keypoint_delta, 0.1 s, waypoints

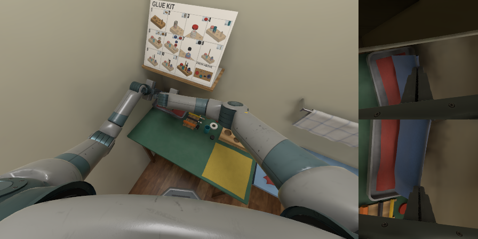R -4 636 634, 28 67 69, 32 -74 59, 2. L -154 635 716, 31 67 68, 33 -74 59, 2. Base. Head 6 54. Camera 799, 0 81 58, 100 0 0

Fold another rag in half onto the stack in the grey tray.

R518512532503494505500500499 L517512532500499499504493505 B500500500 E500499
